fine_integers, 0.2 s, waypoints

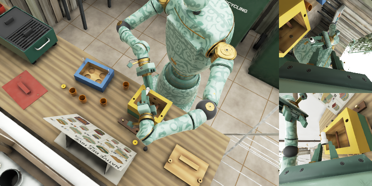R 465 141 206, 27 86 -42, 30 -49 -82, 22. L 538 200 282, -52 -83 -22, 21 -37 90, 36. Base. Camera 858 538 1175, -30 -36 -88, -84 54 7
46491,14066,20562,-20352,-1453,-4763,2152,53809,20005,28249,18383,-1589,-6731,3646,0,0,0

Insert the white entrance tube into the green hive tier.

46541,14029,20521,-20441,-1449,-4746,0,53830,19965,28187,18447,-1642,-6644,3646,-611,1489,-390
